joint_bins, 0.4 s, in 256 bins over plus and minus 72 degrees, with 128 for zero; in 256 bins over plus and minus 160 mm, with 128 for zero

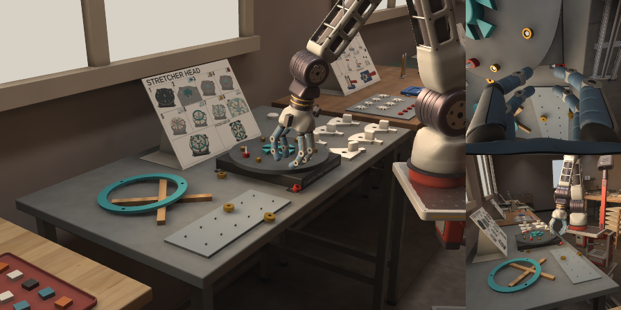R joints -16 13 129 -15 31 -111, 719 90 92, 17 -9 -98, -75 63 -19, 31, tips 18 -24 146, 18 23 146, -18 23 147, -18 -23 147. Torso joints 373. Base. Camera 771 1427 584, 7 -94 -34, -100 -7 -2

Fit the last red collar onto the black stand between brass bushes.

118 135 128 119 124 134 63 128 128 128 128 128 128 128 128 128 128 128 128 128 128 128 128
